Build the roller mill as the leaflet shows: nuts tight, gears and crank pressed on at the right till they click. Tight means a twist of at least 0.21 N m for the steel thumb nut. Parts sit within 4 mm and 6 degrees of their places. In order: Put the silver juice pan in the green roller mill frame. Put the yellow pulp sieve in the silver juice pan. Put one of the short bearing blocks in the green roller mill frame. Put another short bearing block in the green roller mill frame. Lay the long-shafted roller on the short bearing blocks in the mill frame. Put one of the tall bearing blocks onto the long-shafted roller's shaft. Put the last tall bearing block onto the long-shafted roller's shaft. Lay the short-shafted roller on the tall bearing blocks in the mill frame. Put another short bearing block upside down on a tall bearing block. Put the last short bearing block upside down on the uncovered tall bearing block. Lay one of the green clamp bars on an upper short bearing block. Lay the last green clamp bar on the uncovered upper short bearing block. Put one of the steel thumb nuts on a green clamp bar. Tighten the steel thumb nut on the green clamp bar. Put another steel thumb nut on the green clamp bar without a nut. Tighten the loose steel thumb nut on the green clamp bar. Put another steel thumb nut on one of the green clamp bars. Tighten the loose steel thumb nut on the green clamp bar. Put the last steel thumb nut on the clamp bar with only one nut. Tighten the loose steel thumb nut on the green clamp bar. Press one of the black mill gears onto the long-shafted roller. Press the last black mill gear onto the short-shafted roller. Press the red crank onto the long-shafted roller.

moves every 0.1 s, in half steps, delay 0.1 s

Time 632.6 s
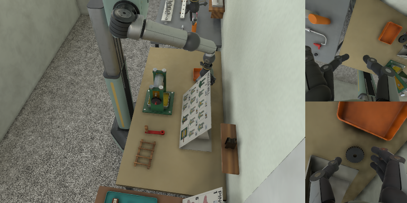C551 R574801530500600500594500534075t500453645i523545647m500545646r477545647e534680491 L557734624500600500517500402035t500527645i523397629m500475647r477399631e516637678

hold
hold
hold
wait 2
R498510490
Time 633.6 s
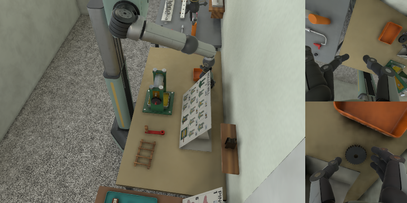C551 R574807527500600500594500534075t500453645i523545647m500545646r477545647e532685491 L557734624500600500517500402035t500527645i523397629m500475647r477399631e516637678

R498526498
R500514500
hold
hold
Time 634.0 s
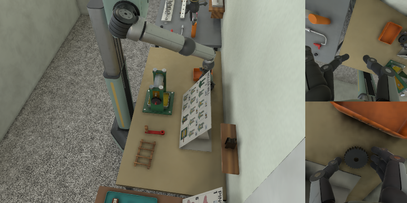C551 R574810527500600500594500534075t500453645i523545647m500545646r477545647e530688493 L557734624500600500517500402035t500527645i523397629m500475647r477399631e516637678

hold
R498502498t500504500i500497500m500496500r500497500
Rt500508500i500493500m500492500r500493500
Rt500511500i500490500m500489500r500490500
Rt500512500i500488500m500489500r500489500
Rt500512500i500488500m500489500r500488500
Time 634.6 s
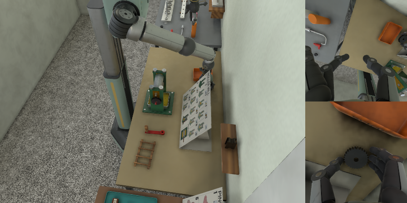C551 R574810527500600500594500534059t500461645i523538647m500537646r477538647e530688493 L557734624500600500517500402035t500527645i523397629m500475647r477399631e516637678

Rt500504500i500499500m500498500r500499500
Rt500515497i500496499m500492499r500496499
Rt500526492i500492497m500485497r500492497
Rt500528491i500489497m500483496r500489497
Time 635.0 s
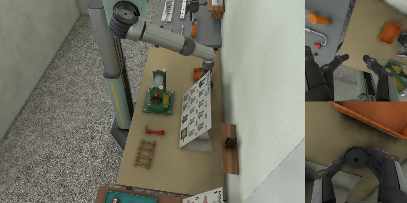C551 R574810527500600500594500534054t500465645i523531646m500537647r477531646e530688493 L557734624500600500517500402035t500527645i523397629m500475647r477399631e516637678

Rt500530490i500486497m500475495r500485497
hold
hold
R499476506
R501450516502500500500
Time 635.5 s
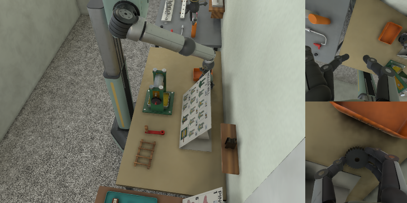C551 R574809528500600500594500534052t500467644i523529646m500537647r477530646e531687492 L557734624500600500517500402035t500527645i523397629m500475647r477399631e516637678

R505424530508502499500
R504406538516506498500
R505394544522508497500e523438438
R505392546524508498500e518440447
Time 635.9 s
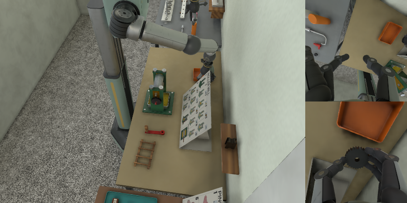C551 R575789536503599510595494530052t500467644i523529646m500537647r477530646e536675481 L557734624500600500517500402035t500527645i523397629m500475647r477399631e516637678

R505392548524508498500e510448450
R505390546526508498500e506452448
R503388534526508500500
R502384524524508500500
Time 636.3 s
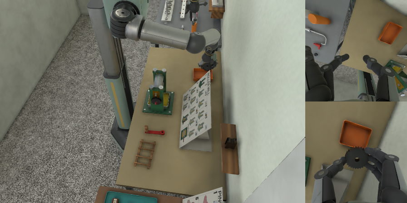C551 R577764546505596528597488523052t500467644i523529646m500537647r477530646e537665469 L557734624500600500517500402035t500527645i523397629m500475647r477399631e516637678

R498382511524508498500
R489384496526508500500e482462422
R469402468526506500500e464472398
R445418446526506500500e445484379
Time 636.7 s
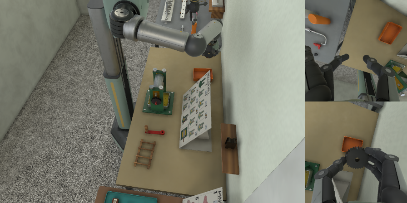C551 R575740546509589545597483515052t500467644i523529646m500537647r477530646e532657451 L557734624500600500517500402035t500527645i523397629m500475647r477399631e516637678

R425446425526506500500e420502367
R416468416527506502500e400512368
R411488411527506502500e383520377
R411498411527506502500e369520389
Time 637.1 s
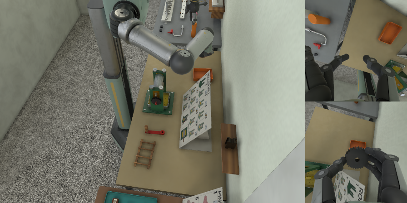C551 R558731529511579560598481506052t500467644i523529646m500537647r477530646e512659423 L556734624500600500517500402035t500527645i523397629m500475647r477399631e516637678

R411502411527506502500e359514405
R411502413525506502500e356500421
R409504413525506504500
R412504415527504504500
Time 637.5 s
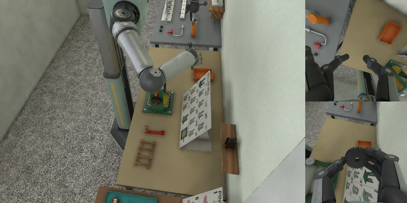C551 R539731510514566573598482498052t500467644i523529646m500537647r477530646e480660405 L556734624500600500517500402035t500527645i523397629m500475647r477399631e516637678

R413506412527504502500
R413504412527504502500
R413504412525504504500
R411504413525504504500
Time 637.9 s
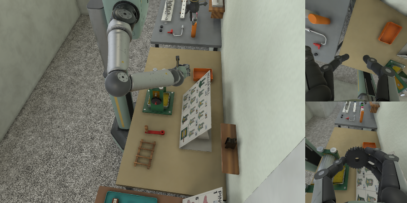C551 R520731491515551584598484492052t500467644i523529646m500537647r477530646e450653400 L556734624500600500517500402035t500527645i523397629m500475647r477399631e516637678

R411504413525504502500
R412506415525502504500
R412510415527502504500
R414518416527502504500
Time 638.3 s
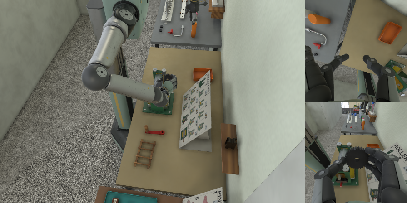C551 R501732472517534592598489486052t500467644i523529646m500537647r477530646e434646402 L556734624500600500517500402035t500527645i523397629m500475647r477399631e516637678

R419536420525502504500
R426554429525502504500
R450562453521500505500
R476564477517500503500
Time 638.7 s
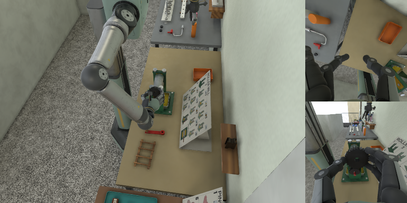C551 R486741456518518597598494483052t500467644i523529646m500537647r477530646e438650401 L556734624500600500517500402035t500527645i523397629m500475647r477399631e516637678

R486568490514500502500
R489564496512500502500
R494558503511500502500
R497554509511500502500
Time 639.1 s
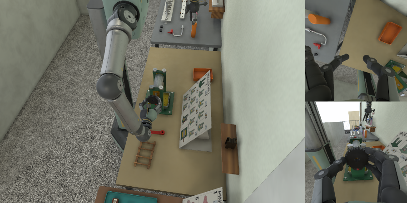C551 R484754455518509598598497483052t500467644i523529646m500537647r477530646e449664402 L557734624500600500517500402035t500527645i523397629m500475647r477399631e516637678

R498552514511500502500
R501548522511502502500
R504540528510502500500
R503526532
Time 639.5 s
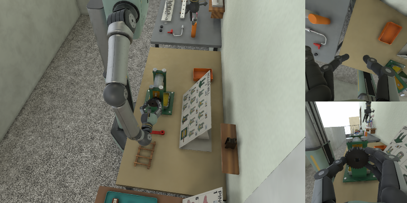C551 R484764458518501598598500482052t500467644i523529646m500537647r477530646e449679406 L556734624500600500517500402035t500527645i523397629m500475647r477399631e516637678

R505512532
R504504526
R501502520
R501502516500500500500
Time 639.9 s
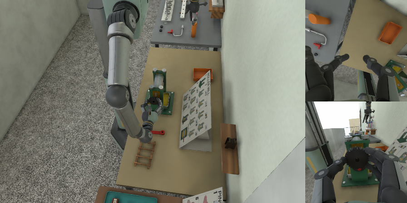C551 R486765464518500598598500482052t500467644i523529646m500537647r477530646e451681407 L557734624500600500517500402035t500527645i523397629m500475647r477399631e516637678

R500502514
R501500508
hold
hold
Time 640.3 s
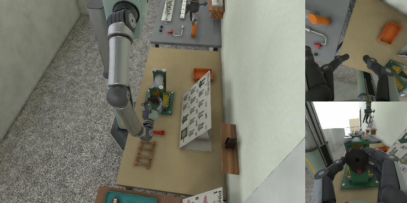C551 R486765466518500598598500482052t500467644i523529646m500537647r477530646e451680407 L556734624500600500517500402035t500527645i523397629m500475647r477399631e516637678

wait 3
R498504502
hold
R498502502
hold
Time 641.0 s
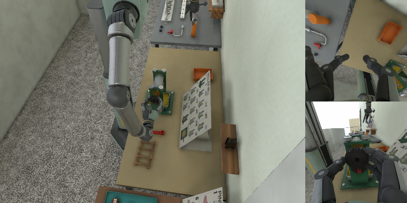C551 R486765466518500598598500482052t500467644i523529646m500537647r477530646e452681407 L557734624500600500517500402035t500527645i523397629m500475647r477399631e516637678

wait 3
Rt500529491i500488498m500475494
hold
hold
R498502502
R501502508
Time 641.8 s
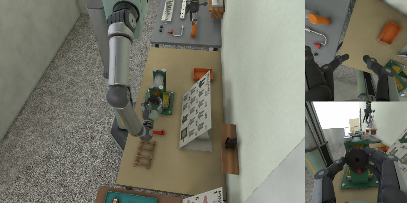C551 R486765466518500598598500482052t500467644i523529646m500537647r477530646e452681407 L557734624500600500517500402035t500527645i523397629m500475647r477399631e516637678

R502502512
R502502512
R504502510
R504504510
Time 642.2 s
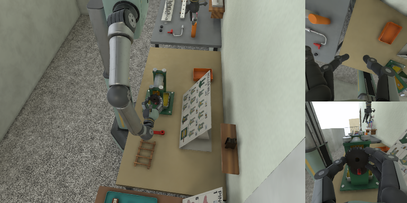C551 R487765468518500598598500482052t500467644i523529646m500537647r477530646e452681407 L557734624500600500517500402035t500527645i523397629m500475647r477399631e516637678

R504504510
R502502510
R499502508
R499502508
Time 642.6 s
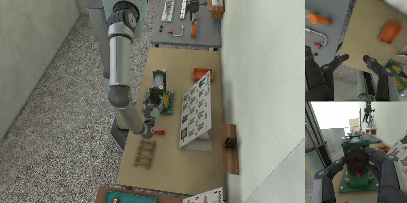C551 R488765470518500598598500482052t500467644i523529646m500537647r477530646e453681407 L557734624500600500517500402035t500527645i523397629m500475647r477399631e516637678

R500502510
R500500512
R500500512
R500502510
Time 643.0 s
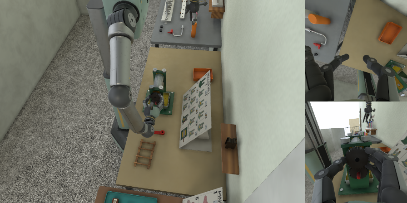C551 R488765472518500598598500482052t500467644i523529646m500537647r477529646e454681407 L557734624500600500517500402035t500527645i523397629m500475647r477399631e516637678

R500502510e514502502
R500502512e514502502
R502502512e506502501
R500502512e502498500
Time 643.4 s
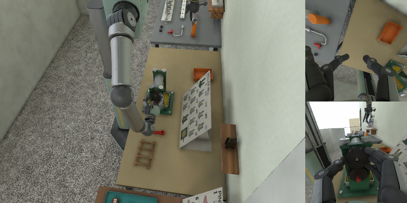C551 R488766475518500598598500482052t500467644i523529646m500537647r477529646e456682407 L557734624500600500517500402035t500527645i523397629m500475647r477399631e516637678

R500500510e502498500
Re502498500
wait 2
R499502504t500515497i500494499m500487498r500493499
R498502502t500501500i500499500m500500501r500499500
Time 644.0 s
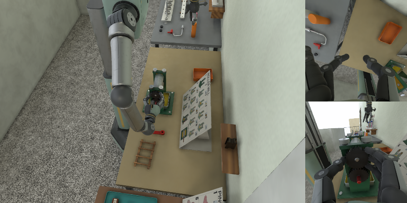C551 R488766475518500598598500482054t500466645i523530646m500537647r477530646e456682407 L556734624500600500517500402035t500527645i523397629m500475647r477399631e516637678

Rt500499500i500501500m500501500r500501500
R498502502
Rt500500499i500501500m500501500r500501500
Rt500499500i500501500m500501500r500501500
Rt500496500i500506500m500505500r500506500
Rt500491500i500511500m500508500r500512500
Rt500491500i500511500
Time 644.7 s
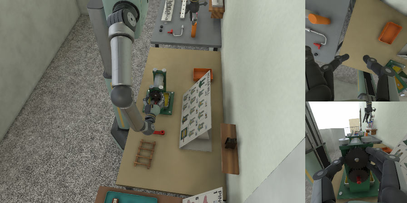C551 R489765476518500598598500482064t500461644i523536647m500543647r477536646e456682407 L556734624500600500517500402035t500527645i523397629m500475647r477399631e516637678

Rt500494500m500503499
R498502498
R495502483m500498500r500501500
R492502465m500498500
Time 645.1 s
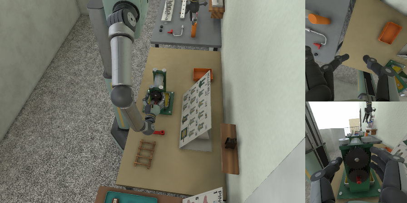C551 R488765474518500598598500482072t500456644i523543646m500545646r477543646e455682407 L557734624500600500517500402035t500527645i523397629m500475647r477399631e516637678

R491504457m500498500
R490504461
R493502469m500499500
R494502475
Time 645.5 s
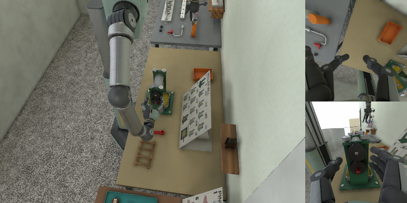C551 R487765465518500598598500482071t500455644i523543646m500544646r477543646e452682407 L556734624500600500517500402035t500527645i523397629m500475647r477399631e516637678

R495502481
R496502485
R496502490
hold
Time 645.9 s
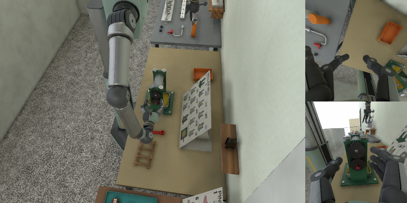C551 R486765462518500598598500482070t500455644i523543646m500543646r477543646e451682407 L556734624500600500517500402035t500527645i523397629m500475647r477399631e516637678

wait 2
Rt500499501i500503501m500501501r500502501
Rt500492503i500517501m500508502r500517501
Rt500483503i500534497m500518502r500534497
Rt500474501i500543490m500525500r500544490
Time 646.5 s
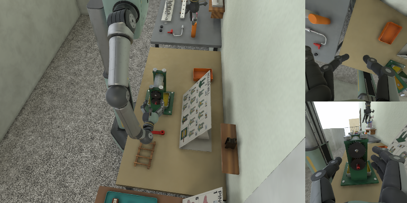C551 R486765462518500598598500482086t500448647i523559648m500552648r477559648e451682407 L556734624500600500517500402035t500527645i523397629m500475647r477399631e516637678

Rt500477498i500541484m500522498r500541484
Rt500484498r500525487
Rt500491498i500514490r500514490
Rt500496499i500506495
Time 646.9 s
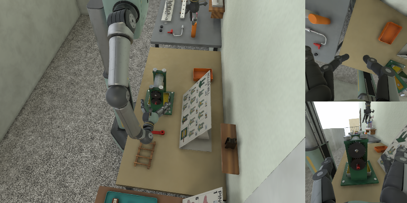C551 R486765462518500598598500482126t500426646i523600632m500573647r477599632e451682407 L556734624500600500517500402035t500527645i523397629m500475647r477399631e516637678

Rm500501500
R501506496493498495500t500503499m500497500
R506510487477496483500t500506499m500493500r500501499
R508512476466496475500t500509499m500490500e527438478
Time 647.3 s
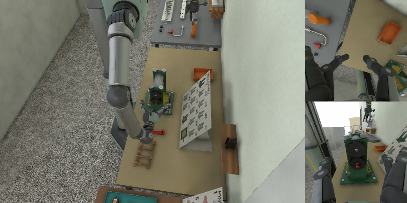C551 R487766461517507598598493484124t500428645i523602629m500570647r477602630e454679406 L556734624500600500517500402035t500527645i523397629m500475647r477399631e516637678

R510514472461496472500t500510500m500490500e513432478
R508516470457492470500t500510500m500490500e503434481
R507518470455488469500t500508500m500489500e490442485
R509518470450484465500t500507500m500489500e480450489
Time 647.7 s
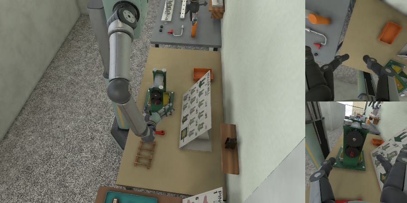C551 R489770454517533593594468494100t500439645i523603629m500557647r477601630e454665402 L557734624500600500517500402035t500527645i523397629m500475647r477399631e516637678

R513524466441474463500t500506500m500489500e472454492
R514530461433464458500t500506500m500489500
R513534466431458460500t500507500m500489500
R515540467430452465500t500508500m500489500
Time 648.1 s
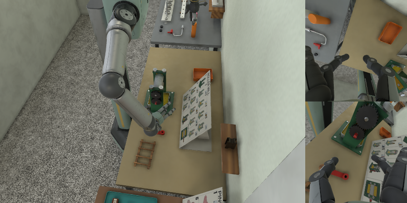C551 R492776446512568572578448536080t500446646i523603629m500544647r477601630e448657401 L557734624500600500517500402035t500527645i523397629m500475647r477399631e516637678

R512546474433448470500t500509500m500488500
R513548478433444476500t500509500m500488500
R509552482432440482500t500509499m500495499
R508552487436440490500t500509499m500495499
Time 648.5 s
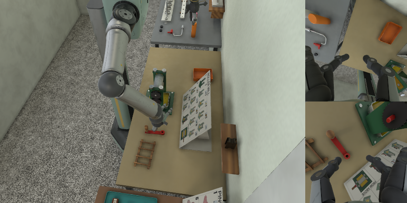C551 R495787440505594534543467584058t500455645i523603629m500531647r477601630e452658401 L556734624500600500517500402035t500527645i523397629m500475647r477399631e516637678

R505550491443446497500t500509500m500497500
R503544495455456499500t500510500
R502538498474472500500t500510500
R498534498486488502500t500505499i500499501m500491498r500501499e538520508
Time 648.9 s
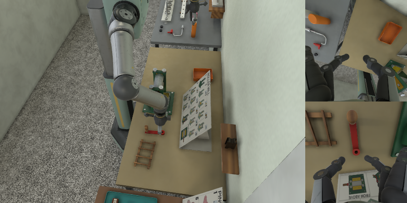C551 R496797438500600503512497599046t500465645i523603629m500528647r477601630e464665402 L557734624500600500517500402035t500527645i523397629m500475647r477399631e516637678

R498526500494496501500t500501500i500499500m500499500e530514507
R500520502t500502500m500501500
R498518500t500503500i500501499r500502498
R496514501i500502498
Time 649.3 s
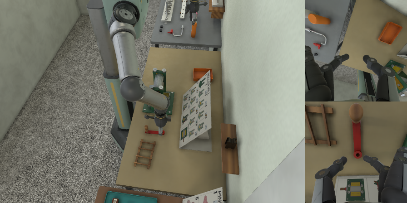C551 R496801438500600500510500600041t500468645i523599632m500527646r477601631e469668404 L557734624500600500517500402035t500527645i523397629m500475647r477399631e516637678

R498508500
Ri500504496r500503497
Ri500503498
hold
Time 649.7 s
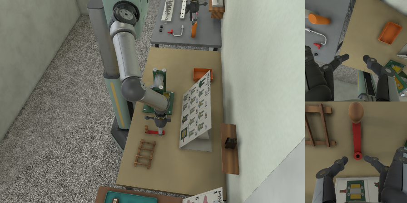C551 R496802438500600500510500600040t500470645i523599632m500527646r477600631e469668404 L557734624500600500517500402035t500527645i523397629m500475647r477399631e516637678

R498502500i500504497
Ri500502498
hold
Ri500501499
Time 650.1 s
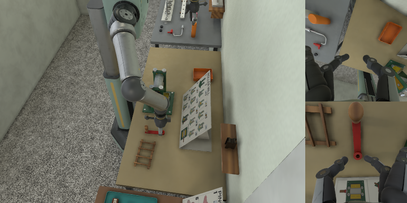C551 R496802438500600500510500600040t500470645i523601631m500527646r477600631e469668404 L557734624500600500517500402035t500527645i523397629m500475647r477399631e516637678

hold
hold
R505516505500502500500
R511532508500506500500
R509538507
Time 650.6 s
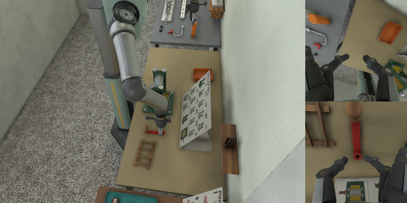C551 R497805439500600500512500599040t500470645i523602630m500527646r477600631e472671405 L556734624500600500517500402035t500527645i523397629m500475647r477399631e516637678

R503536504
R500522500
hold
hold
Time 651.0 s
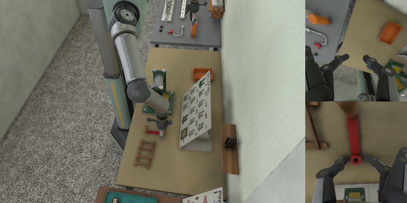C551 R498810439500600500513500599040t500470645i523602630m500527646r477600631e474674407 L557734624500600500517500402035t500527645i523397629m500475647r477399631e516637678

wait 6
Rt500503500i500501499m500497500r500502498
Rt500507500m500494500
Rt500510500m500490500
Rt500502500m500497500
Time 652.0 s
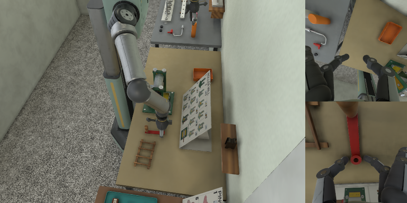C551 R498810439500600500513500599033t500474645i523601631m500524646r477600632e474674407 L557734624500600500517500402035t500527645i523397629m500475647r477399631e516637678

Rt500508498i500499500m500488497r500501499
Rt500503499i500502498m500496499r500503497
Rt500510497i500500499m500486495r500501499
Rt500517494i500498501m500477490r500498502
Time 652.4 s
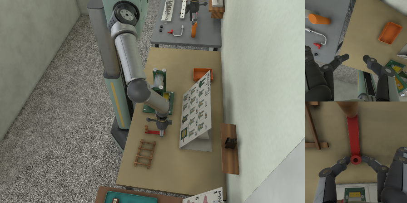C551 R498810439500600500513500599025t500477645i523599633m500519646r477599632e474674407 L557734624500600500517500402035t500527645i523397629m500475647r477399631e516637678

Rt500519493i500495504m500473488r500495504
Ri500495504r500494505
Rt500518493i500497502m500473488r500494504
Ri500498502r500495503
